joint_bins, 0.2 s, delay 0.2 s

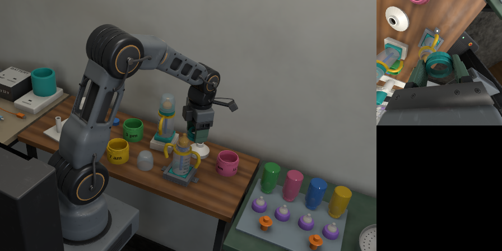R joints 19 14 110 0 56 -156, 448 -130 208, 0 0 -100, -67 -74 0, 54. Torso joints 496. Base. Camera -538 -544 980, 75 34 -58, 47 -88 9

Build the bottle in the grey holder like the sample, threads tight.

122 133 132 127 117 123 122 128 128 128 128
